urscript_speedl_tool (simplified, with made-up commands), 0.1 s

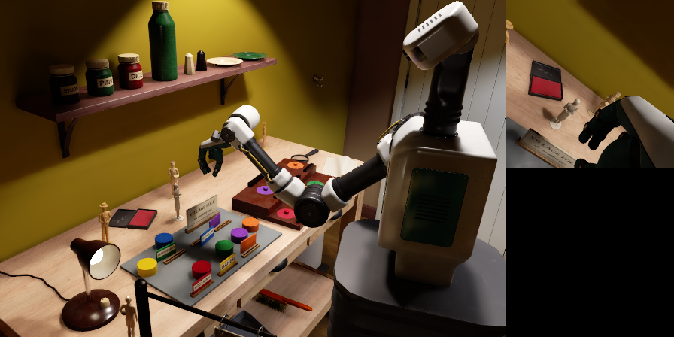R -119 582 1240, -5 100 4, -81 -6 59, 17, tips 15 31 124, 24 63 125, 6 63 126, -10 40 66, -21 39 59. Base. Camera 1684, 1 42 91, 100 -2 0

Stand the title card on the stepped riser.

speedl(in_tool([-0.006, 0.069, 0.198, -0.02, 0.00, 0.04]), a=5)
rq_move(208)
set_thumb([0.000, 0.000, 0.000])
set_index([0.000, 0.000, 0.000])
set_middle([0.000, 0.000, 0.000])
set_ring([0.000, 0.000, 0.000])
set_little([0.000, 0.000, 0.000])
set_base([0.000, 0.000, 0.00])
